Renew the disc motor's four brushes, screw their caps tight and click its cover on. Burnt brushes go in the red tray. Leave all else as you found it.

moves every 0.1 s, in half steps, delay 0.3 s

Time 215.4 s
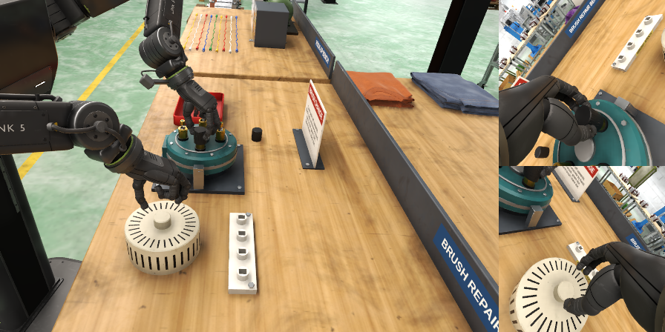C534 R466614379500600500591500542046t512510604i520568605m506569605r491533556l482532550e389550322 L477611438500600500406500535022t513479604i522445606m504445604r492466550l482467545e443533512

L495498502499578502500
L494498500498566499500t497474490i496521492
L494498500498550499500
L493498501497538501500t494475490m501512495r499499499l500499500
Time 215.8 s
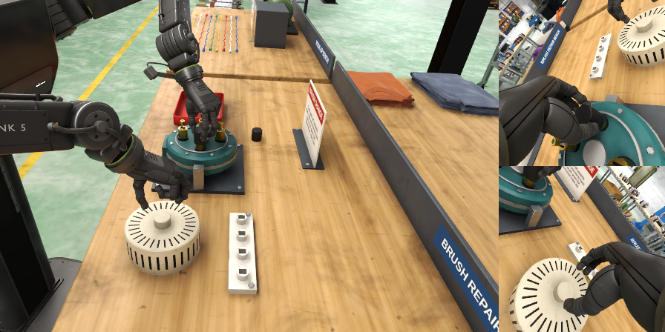C534 R466614379499600500591500542046t512510604i520568605m506569605r491533556l482532550e389550322 L477611438500600501431500573022t518478604i522443606m504445604r492466548l482466543e442538522

L497498503500486500500
Le500490489
Lt493475490r500499500
hold
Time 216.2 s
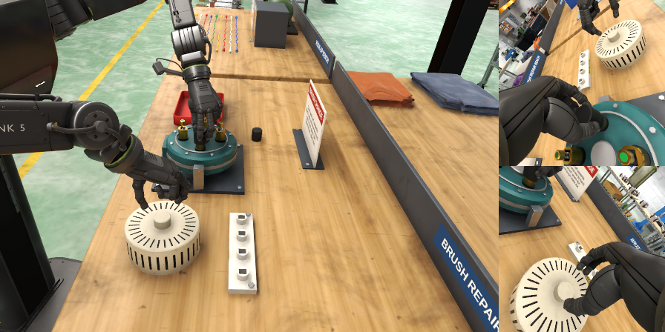C534 R466614379500600500591500542046t512510604i520568605m506569605r491533556l482532550e389550322 L478611438501600500454501589021t519478604i522444606m503446604r492465547l482465543e442541525

hold
L497496503501504503500t497486496i497510497m501507497
L497492503501506503500t501500500i499500500m499500500
L497484503501512503500t500501500i500499500m500499500
